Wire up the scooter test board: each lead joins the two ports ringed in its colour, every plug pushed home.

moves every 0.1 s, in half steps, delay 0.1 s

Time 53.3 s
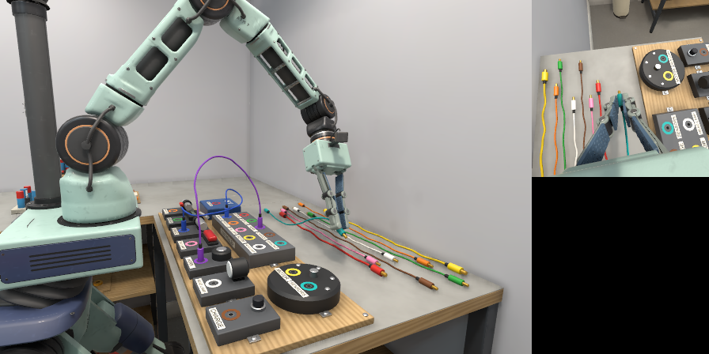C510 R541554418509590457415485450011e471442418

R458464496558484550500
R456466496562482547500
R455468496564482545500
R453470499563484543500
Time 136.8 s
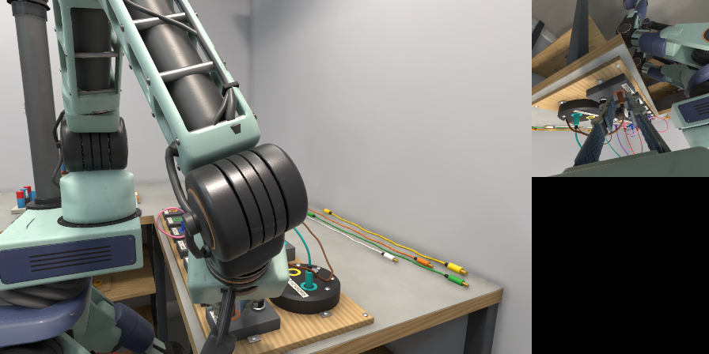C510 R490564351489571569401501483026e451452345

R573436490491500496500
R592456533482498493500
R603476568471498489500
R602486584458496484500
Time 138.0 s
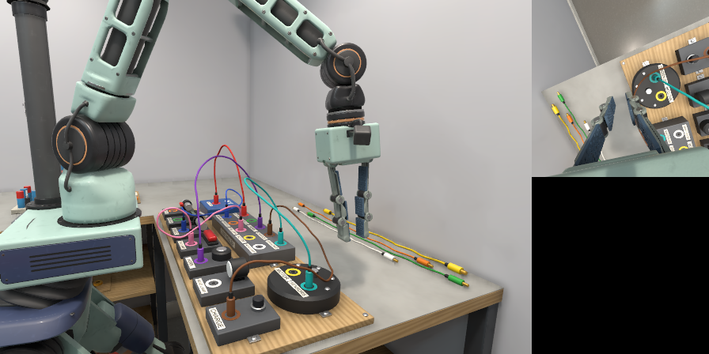C510 R543548390514599491405510469026e458433394

R576500598444496484500
R577500603442496485500e571562617
R570504603444496486500
R569512607449496487500
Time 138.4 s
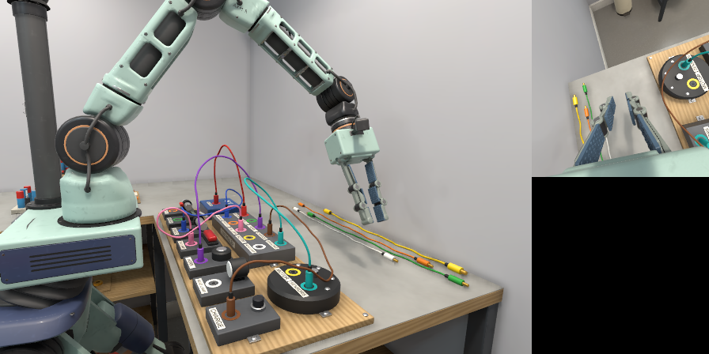C510 R559547411525585454408507462026e471442417

R558534591459498489500
R543570553474500493500
R530594517485498497500
R517584495
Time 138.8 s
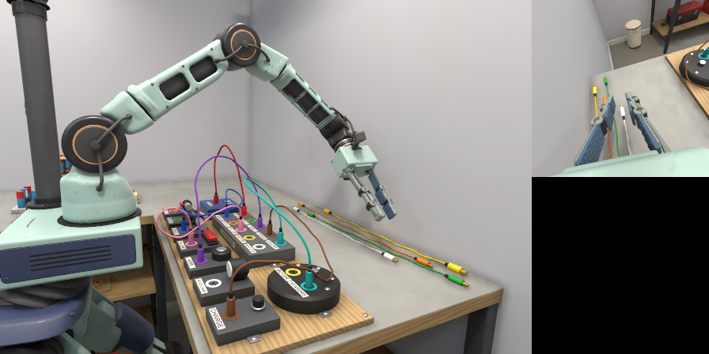C510 R571555431531567432409502460026e484464440

R506560489
R500534492
R499514496
R500504498
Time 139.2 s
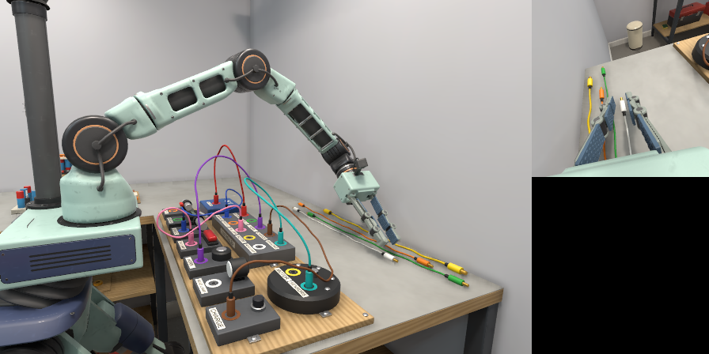C510 R573568431532565431409501459026e488473443

hold
R500502498
hold
hold
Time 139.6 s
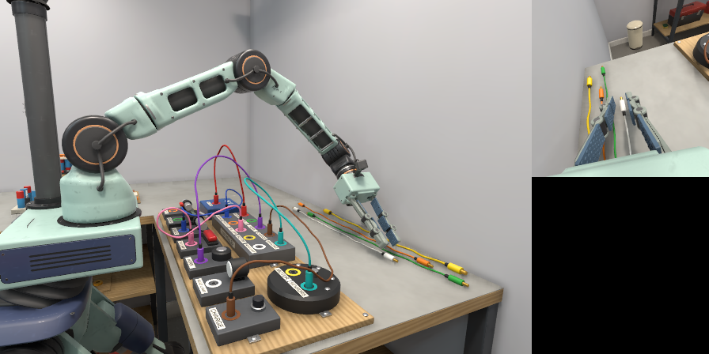C510 R573569430532565431409501459026e488474443

R500512500500502500494
R500524500498504500500
R500530502
R500526502500502500500
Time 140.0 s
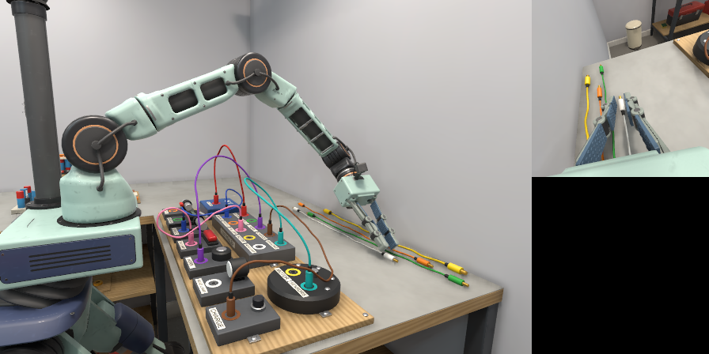C510 R573572430531565430408501460020e489476444

R500520500
R500516500
hold
hold
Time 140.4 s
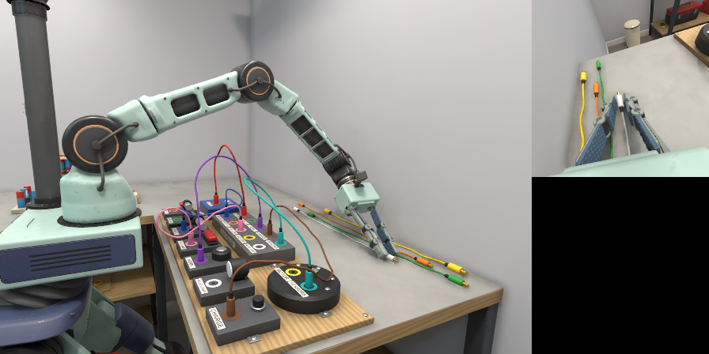C510 R573576430530564430408501461020e490480445

R500504500500500500490
R500504500500500500490
R500504502502500500482
R502502502
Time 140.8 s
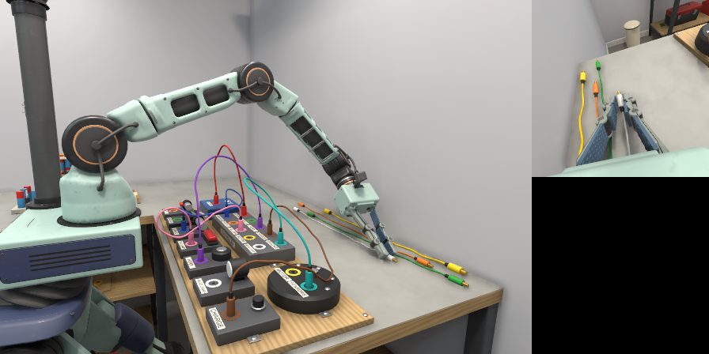C510 R573576430530564429408501461012e490480445

hold
R500502502500498500500
hold
hold
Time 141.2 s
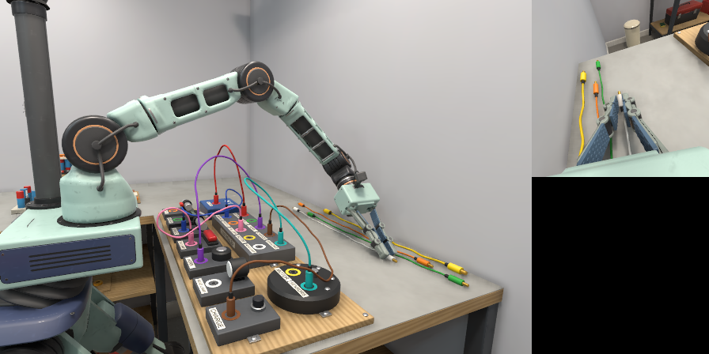C510 R573576430531564430408501461011e490480445

R500474500
R496444499502500502500
R474414493510500508500
R450404485521500516500
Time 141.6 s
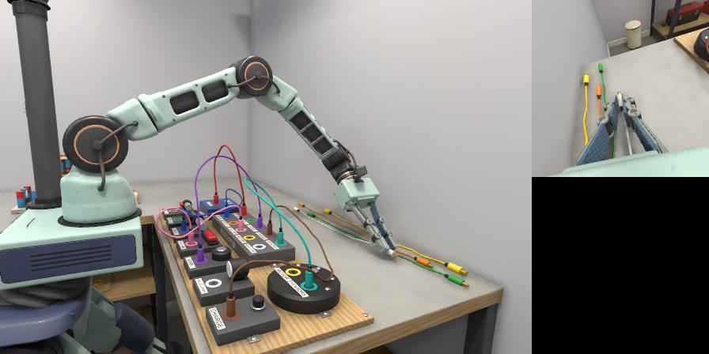C510 R573571430531565430408501460011e489475444

R421416472538498529500
R401440464555494540500
R395458463564494545500
R396464465568492546500
